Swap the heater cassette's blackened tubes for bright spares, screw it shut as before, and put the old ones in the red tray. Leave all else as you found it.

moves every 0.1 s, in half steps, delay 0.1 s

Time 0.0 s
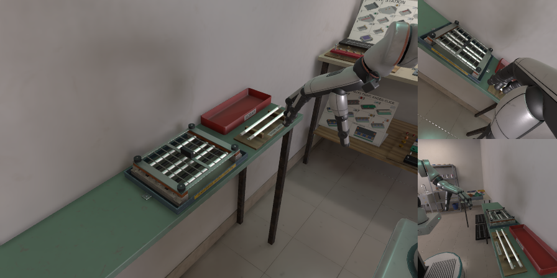C536 R569625434500600500422500563136t521485675i530648677m506649678r482650673l460647646e630527325

hold
B503502500
B511507500
B523515500
B533522500
B541527500
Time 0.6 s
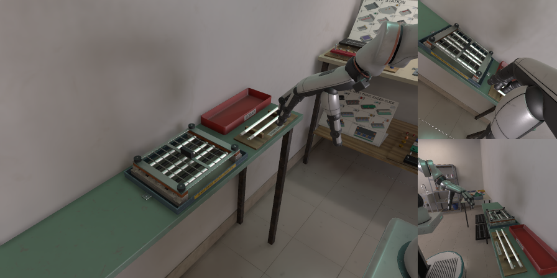C536 R562625435499600500422500563136t521484675i530648677m506649678r482650673l460647646e624527326

B547531500
B552534500
R497500501 B553534500
B550532500
B546530500
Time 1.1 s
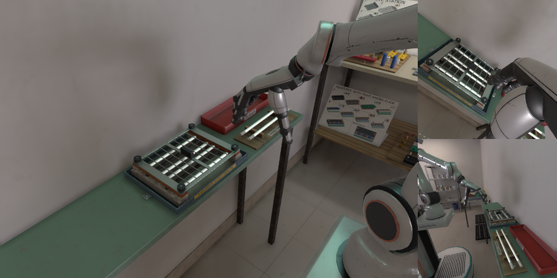C536 R530625438500600500422500563136t521484675i530648677m506649678r482650673l460647646e594527330

B540526500
B531520500
B520513500
B510506500
hold
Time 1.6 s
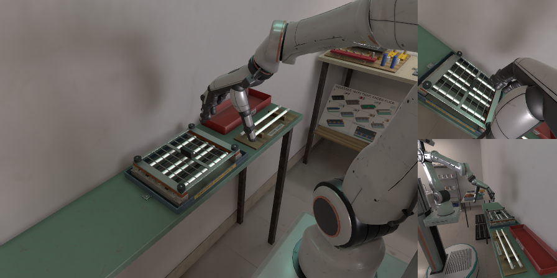C536 R509625441501600500422501563136t521484675i530648677m506649678r482650673l460647646e571527332

hold
hold
hold
hold
R500498500
Re502512497
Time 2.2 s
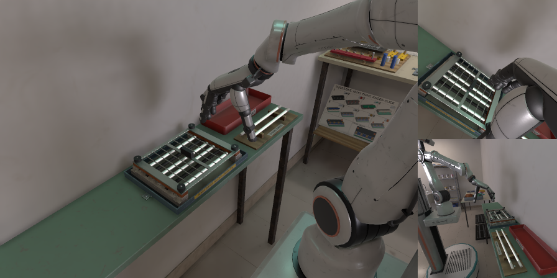C536 R510625441500600500422500563136t521484675i530648677m506649678r482650673l460647646e570527332

Re502524492
R500498500e503534490
Re503536490
Re503540490
Re502540492
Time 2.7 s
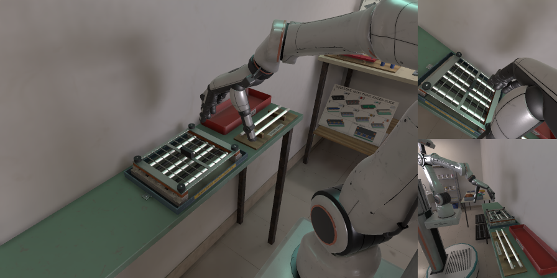C536 R510625441500600500422500563136t521484675i530648677m506649678r482650673l460647646e571534330

Re502538492
Re501534494
R500500500e502528497
R500502500e501518498
Re500508500
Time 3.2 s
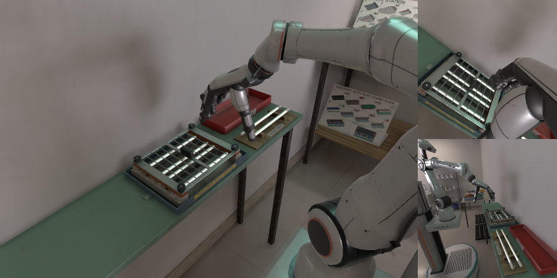C536 R510625441500600500423500563136t521484675i530648677m506649678r482650673l460647646e571543328

hold
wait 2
Ri499500500m500496500
Ri497500500m500472496r500482502l500495503
Ri494500500m501432475r500445491l503462510
Ri493500499m502421441r502413454l509421491
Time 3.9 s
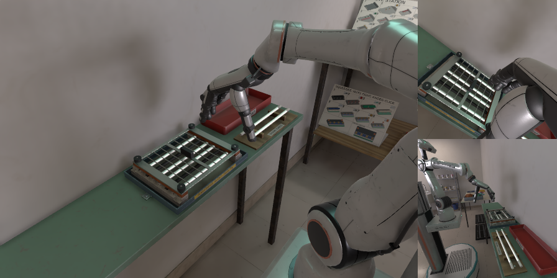C536 R510625441500600500423500563136t521485675i529648677m506641678r482646673l460646646e572544328

Rm503445435r504428429l511415450
Rm502479454r503464437l506448435
Rr501494465l502487449
Rm500500495r500500488l500501482
Rt500501500i499501500m500500498r500501494l500502492
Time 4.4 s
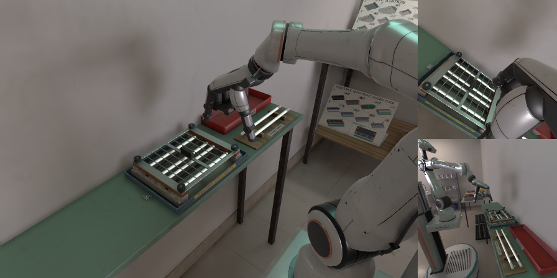C536 R510625441500600500423500563097t521484675i522643678m509562607r486556600l470554593e572544328

R500500504500502500500t500506501i499495500
R500498512499506502500t500511501i500490500
R497498524498516503500t500515501i500488500
R496500535500524504500t500514501i500489500
R495502541500530504500t500513500i500488500
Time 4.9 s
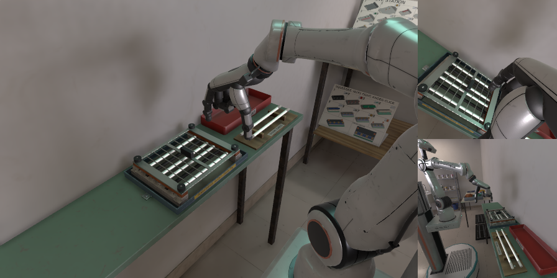C536 R509625444499600499426500568081t522495677i522633678m509562606r486557594l469556585e571544330

R494500545499534506500t500512500i500488500
R494498545500536507500t500511500i500489500
R496500542500536507500t500511500i500488500
R498500538500536507500t500510500i500488500
R501500538500536507500t500509500i500488500
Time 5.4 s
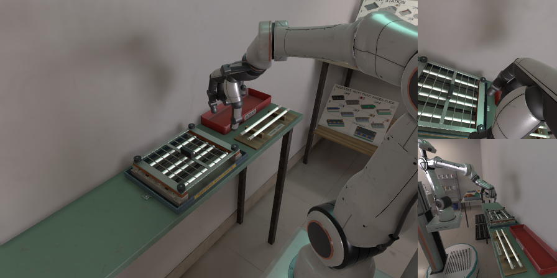C536 R508625455493600498451498587053t522514677i521616678m509562606r486557594l469556585e570542336

R504498533499536506500t500510500i500488500
R506498529499536506500t500510500i500495500
R508500521500536504500t500510500i500494500
R511500516500536504500t500500499
R516500509499536506500t501514497i502480496m500500498r500500498l501500498
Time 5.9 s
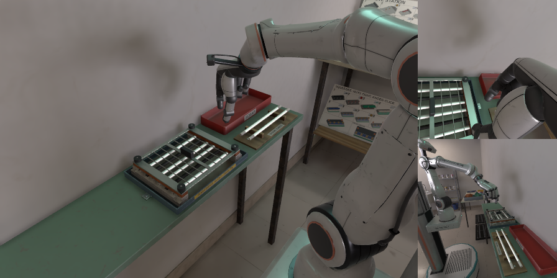C536 R508625464486599500483498599031t522529677i522602678m509561605r486557594l469556585e569541340

R518504501499536506500t500502500i500498500m500501500r500500499l501500500
R519510495500536504500t499503501i499502500r500500501
R516516496500536504500t499498502r500500501
R516534496498530503500m500500501
R515556497498522503500t500501500
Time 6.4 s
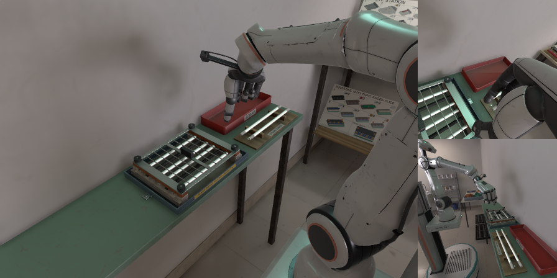C536 R513627465481598505517499598025t521534677i522597678m509562605r486557594l470556585e570541340

R514576496499512502500
R508582498500504500500
R505568499
R503542499
R501522498
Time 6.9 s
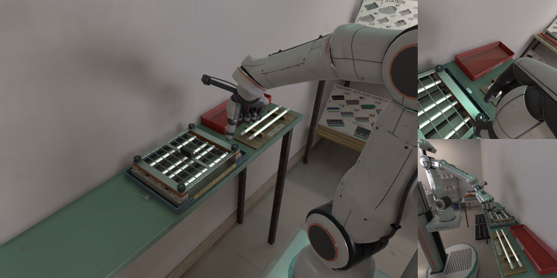C536 R515645465480598506528500596024t521535677i522598678m509562606r486557594l470556585e567541345

hold
R501500498
hold
hold
hold
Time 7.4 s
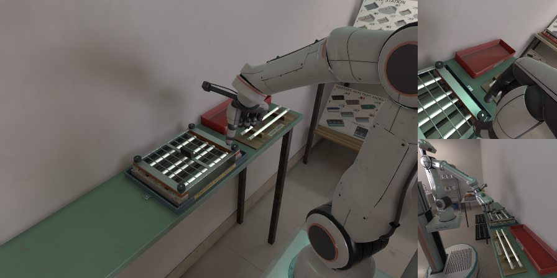C536 R515648465480598506528500596024t521535677i522598678m509562606r486557594l470556585e567540346

hold
hold
R502498501
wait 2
R503510502
R506526506
R508546510500502500500
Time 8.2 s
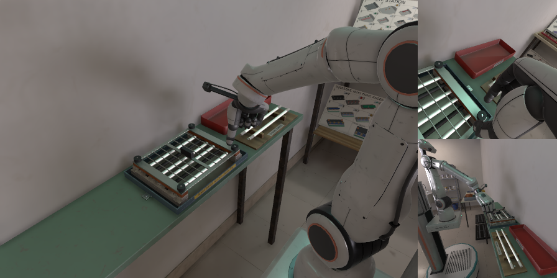C536 R516649465480598506528500596024t521535677i522598678m509562606r486557594l470556585e567540347

R507556516500502500500
R496548535
R488528548
R501510533
R521500508
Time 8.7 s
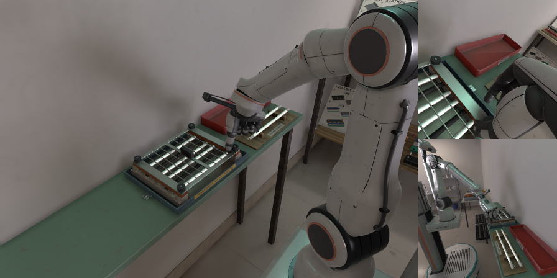C536 R515660474480598505528501596024t521535677i522598678m509562606r486557594l470556585e560540359

R536494491
R545496487
R546498485t492505499
R534500485t490510498
R493500480t493511498
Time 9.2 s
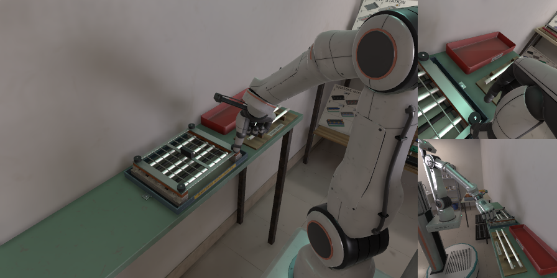C536 R524660471480598506528500596029t522530677i522598678m509562606r486557594l470556585e562540356

R456498476t499504499
R448498506t502499500
R461500539
R491502534t502498501
R518500508
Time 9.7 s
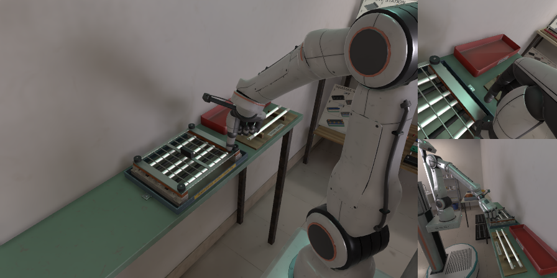C536 R515660474480598506528500596024t521535676i522598678m509562606r486557594l470556585e561540359

R537496492
R545496487
R545498487t493505499
R535500488t491509498
R496500479t494510498
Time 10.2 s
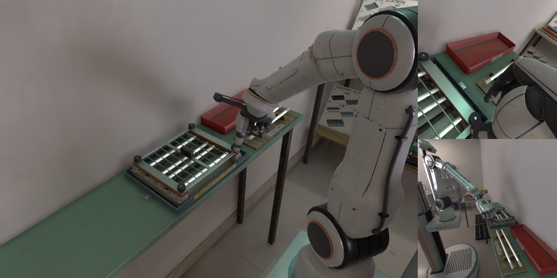C536 R524660471480598506529500596029t522530678i522598678m509562606r486557594l470556585e562540356

R457500475
R449500505t501500500
R462500541
R490500536t503498500
R518500508t502500500
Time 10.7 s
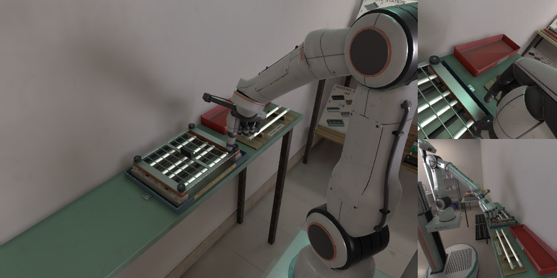C536 R515660474480598506528500596024t520535676i522598678m509562606r486557594l470556585e561540359

R537496492
R545498487t497502500
R546498485t493505499
R536500486t490509499
R496500479t493510498
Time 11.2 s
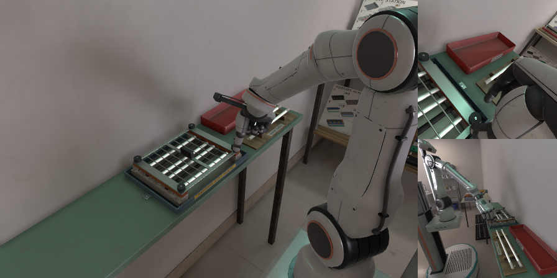C536 R524660471480598506529500596029t523530677i522598678m509562606r486557594l470556585e562540356

R457500475t498505499
R449500505t502500500
R462500541t503498501
R490502536
R517500510t501499500
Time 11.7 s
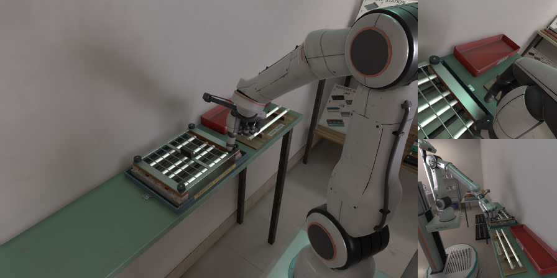C536 R515660474480598506528500596024t521535677i522598678m509562606r486557594l470556585e561540359

R538496490
R548496486t496501499
R545498487t492504499
R533500487t491509499
R494502478t494510499
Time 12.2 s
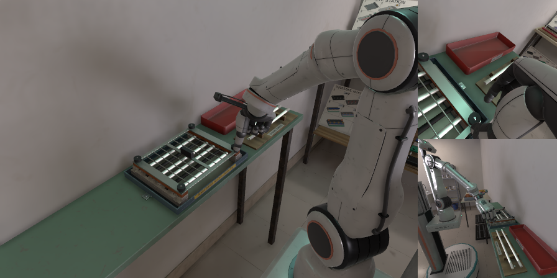C536 R524659471480598506529500596029t522530677i522598678m509562606r486557594l470556585e562540356

R457500475t499504499
R449500505t502500500
R462500541
R490500536
R518500508t501499500
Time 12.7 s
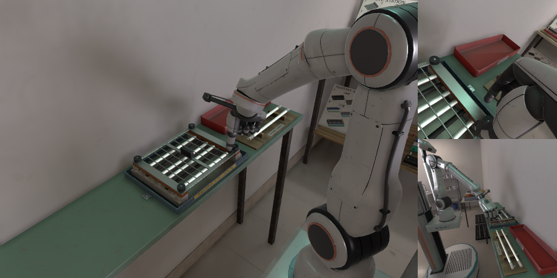C536 R515660474480598506528500596024t521535676i522598678m509562606r486557594l470556585e561540359

R538496490
R548498486t496501500
R545498487t492504499
R533500487t491509499
R493502480t494510498
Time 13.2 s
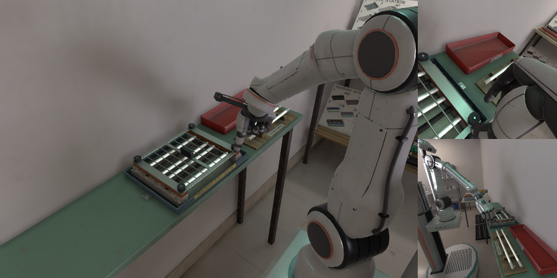C536 R524659471480598506529500596028t522531677i522598678m509562606r486557594l470556585e562540355

R460500470t499504499
R462498478t502500500
R484500491t503498501
Rt502498501
R501500498
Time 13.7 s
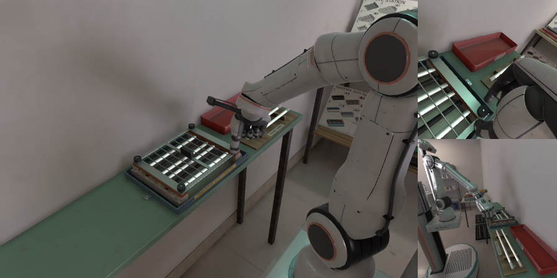C536 R519659467480598506529499596023t521536676i522598678m509562606r486557594l470556585e563540353

R498498503
R486500529
R476502549
R492502537
R517498510
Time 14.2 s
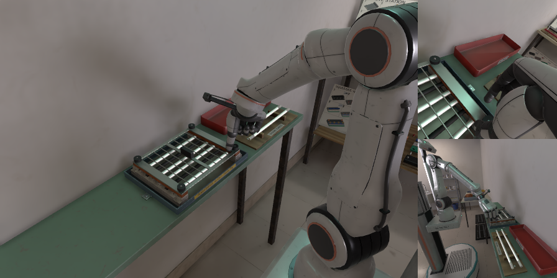C536 R515660473480598506528500596024t521535677i522598678m509562606r486557594l470556585e561540359

R537496492
R546496485
R545498487t492505499
R533500487t490510498
R493500480t494511498
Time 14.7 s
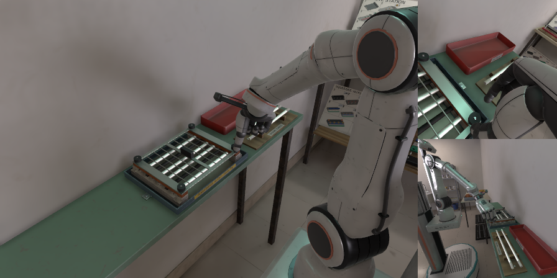C536 R524659471480598506529500596029t522530677i522598678m509562606r486557594l470556585e562540356

R457500475t498505499
R449500505t502499500
R461500539
R490500536
R520500509t501499500
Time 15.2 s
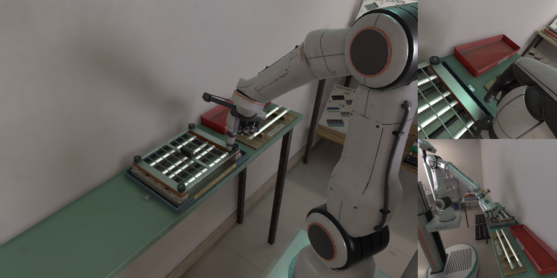C536 R515660474480598506528500596024t521535676i522598678m509562606r486557594l470556585e561540359

R537496492
R545498487
R545498487t493505499
R536500486t491509499
R494500478t494511499
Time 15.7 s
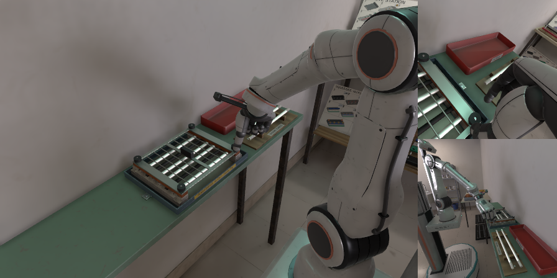C536 R524659471480598506529500596029t522530677i522598678m509562606r486557594l470556585e562540356

R457500475t498505500
R446500505t501500500
R462502541t502498500
R490502536t502498500
R520498509
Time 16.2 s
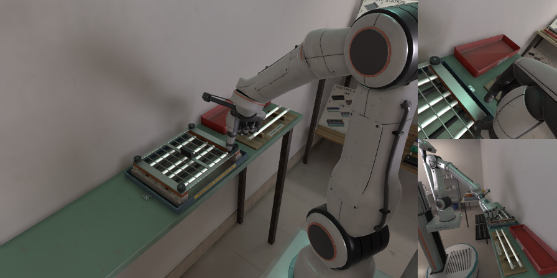C536 R515660474480598506528500596024t521535676i522598678m509562606r486557594l470556585e561540359

R538496490
R546498485t497501500
R545498487t493504499
R536500486t491509498
R496500479t493510498
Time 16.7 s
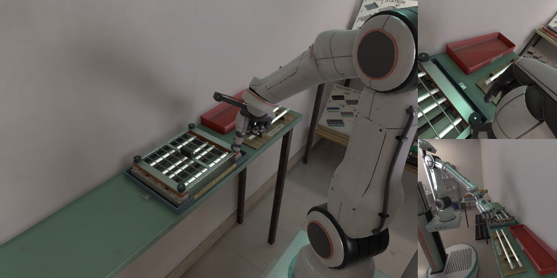C536 R524659471480598506529500596029t523529677i522598678m509562606r486557594l470556585e562540355

R457500475t498505499
R446500505t501500500
R462500541t503498501
R492500537
R520500509
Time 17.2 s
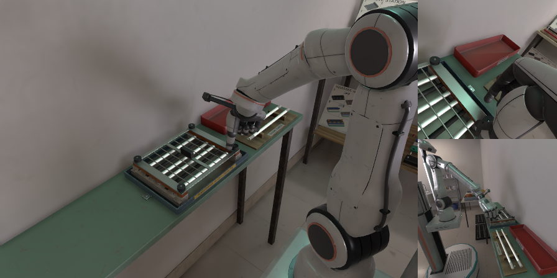C536 R515659474481598506528500596024t521535676i522598678m509562606r486557594l470556585e561540359

R538498490
R546498485
R545498487t492505499
R533500487t490509498
R493500480t493510498
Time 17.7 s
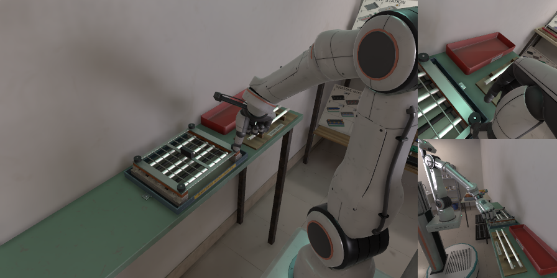C536 R524659471480598506529500596029t522530677i522598678m509562606r486557594l470556585e562540355

R457500475t498505499
R449500505t502500500
R462500541t503498501
R492502537
R520500509
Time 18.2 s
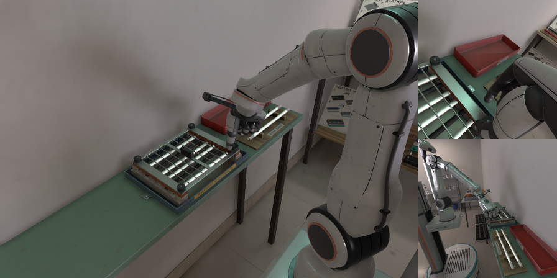C536 R515659474480598506528500596024t521535676i522598678m509562606r486557594l470556585e561540358

R538496490
R546498485
R545500487t492504499
R536502486t490508498
R496500479t493510498
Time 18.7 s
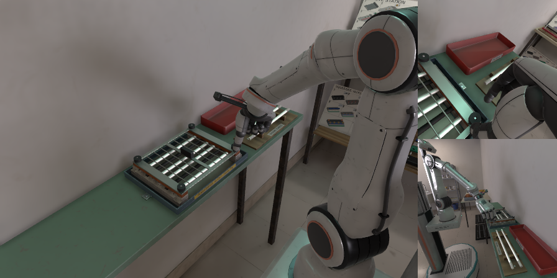C536 R524659471480598506529500596029t522530677i522598678m509562606r486557594l470556585e562540355

R457498475t498504499
R448500506t502500500
R462502541
R490502536
R518498508t501500500
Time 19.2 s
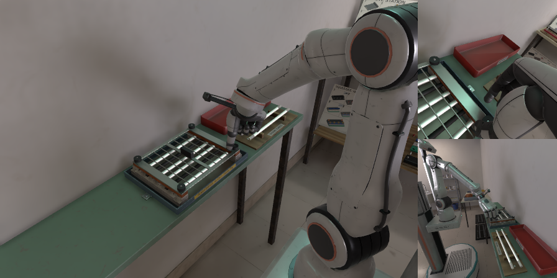C536 R515659474481598506528500596024t521535676i522598678m509562606r486557594l470556585e561540359

R537496492
R547498488t497501500
R545498487t493504499
R536500486t491509499
R494502478t493510499
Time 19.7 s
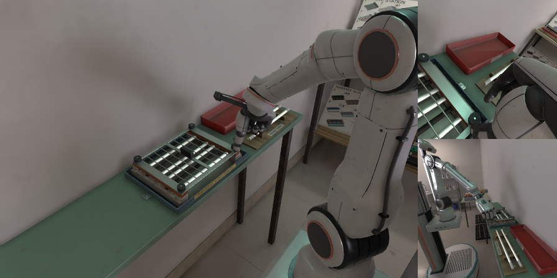C536 R524659471480598506529500596029t522530677i522598678m509562606r486557594l470556585e562540355

R460500470t498504500
R462498478t501500500
Rt503498500
hold
hold
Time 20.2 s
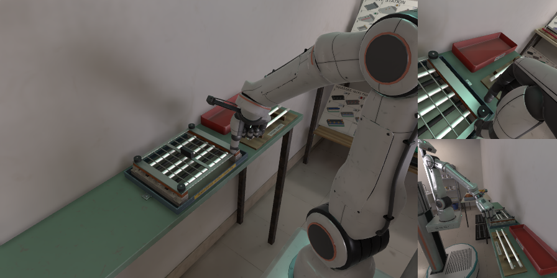C536 R519659467480598506529500596023t521536676i522598678m509562606r486557594l470556585e563540353

R487500527
R475500550
R489502538
R518500508
R538496490
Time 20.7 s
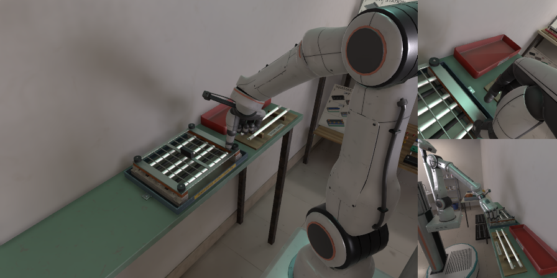C536 R516659474480598505528500596024t523534677i522598678m509562606r486557594l470556585e560540360

R546498485t496501500
R543498486t492504499
R533500487t491509499
R493500480t494509498
R457500475t499504499
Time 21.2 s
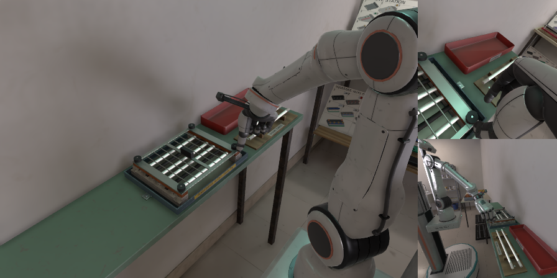C536 R525659471480598506529500596024t520535677i522598678m509562606r486557594l470556585e563540354

R449500505t502499500
R462502541
R490502536
R518498508
R538496490
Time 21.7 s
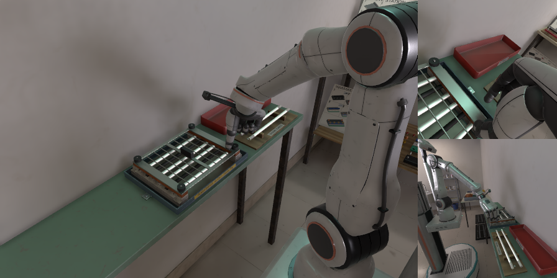C536 R516659474480598506528500596025t523534677i522598678m509562606r486557594l470556585e560540360

R546498485
R545498487t493505499
R535500488t491509499
R494500478t494509499
R458500473t499504500
